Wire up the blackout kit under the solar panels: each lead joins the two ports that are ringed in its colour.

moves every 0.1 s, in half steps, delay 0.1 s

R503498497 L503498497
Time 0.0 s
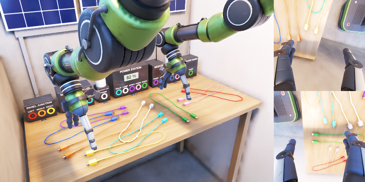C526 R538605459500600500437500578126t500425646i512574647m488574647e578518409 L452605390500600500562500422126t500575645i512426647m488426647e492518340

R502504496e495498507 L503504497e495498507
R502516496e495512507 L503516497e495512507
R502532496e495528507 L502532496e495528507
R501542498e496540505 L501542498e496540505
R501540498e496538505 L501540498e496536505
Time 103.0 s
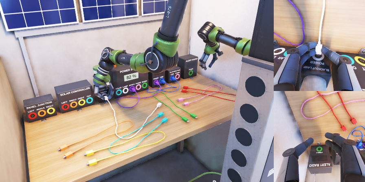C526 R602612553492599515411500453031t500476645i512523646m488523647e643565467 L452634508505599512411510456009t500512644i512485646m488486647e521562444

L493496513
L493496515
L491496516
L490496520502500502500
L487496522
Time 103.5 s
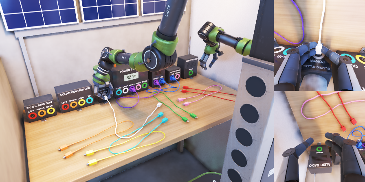C526 R602612552492599515412500453031t500476645i512523646m488523647e643565467 L452634509506599511411510456010t500512644i512485646m488486646e520561446

L487496524
L487496524
L487496526t500463473i500534481m500533481
L484496529
L481494533
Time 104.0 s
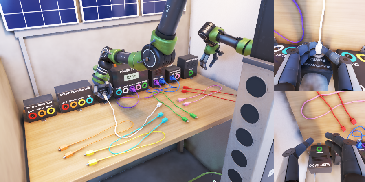C526 R603612552492598515412500453031t500476645i512523646m488523647e643565467 L451634510506599511411510456009t500512644i512485646m488485646e518560448

L480494537
L477494542
L497504504500500500500
hold
hold
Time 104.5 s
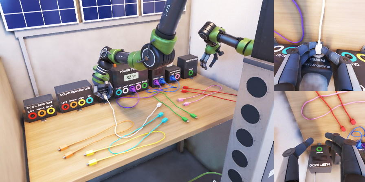C526 R603612552492598516412500453031t500476645i512523646m488523647e643565467 L451634510506599511410510457009t500512643i512485646m488485646e518560449

hold
hold
hold
L502502502
L505502497
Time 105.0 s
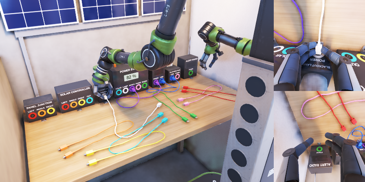C526 R603612552492599515411500453031t500476645i512523646m488523647e643565468 L451634510506599510410510457009t500511643i512484646m488485646e518560448

L505502495
hold
hold
hold
L502498498500500500500
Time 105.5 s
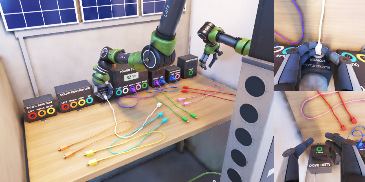C526 R602612553492599515411500454031t500476645i512523646m488523647e643565467 L451634510506599510410510457009t500511643i512485646m488485646e519561447

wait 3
Lt500468479i500530485m500530485
L503500495t500485493i500513495m500513495
L504502493t500501500i500499500m500499500
Lt500502500i500498500m500498500
L504504493t500503500i500498500m500497500
Lt500503500i500497500m500497500
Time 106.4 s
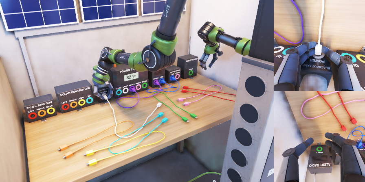C526 R602612553492599515411500453031t500476645i512523646m488523647e643565467 L451635509506599510410510457014t500514644i512482647m488483647e519561447

Lt500503500i500497500m500497500
Li500497500
Lt500504501
hold
Lt500504502
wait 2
Lt500501500
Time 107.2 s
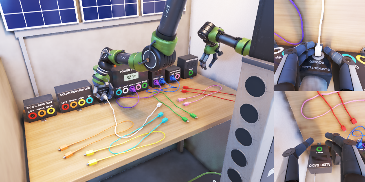C526 R602612553492599515411500453031t500476645i512523646m488523647e643565467 L451635509506599510410510457025t500522646i512479647m488479647e519561447

L503496496t500502500i500499500m500498500
L507486495i500498500
L512470490500502500500t500502500
L533458486498508500500
L557454481498518502500
L588462479499530504500
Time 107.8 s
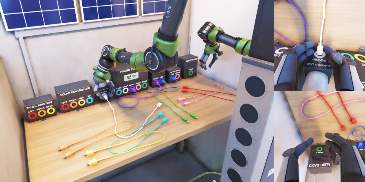C526 R602612553492599515411500453031t500476645i512523646m488523647e643565467 L454631508506599510409510459029t500524646i512477647m488478647e521562445

L611474476499540504500
L627486477499546504500
L633492476499548504500
L635496478499550504500
L635498476499550504500
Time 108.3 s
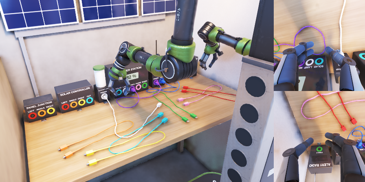C526 R602612553492599515411500453031t500476645i512523646m488523647e643565467 L477627503505600507401506485030t500524646i512477647m488477647e535566430

L635500476501550504500
L637500477501550504500
L637500477501550504500
L635502476502550502500
L625506478502546502500
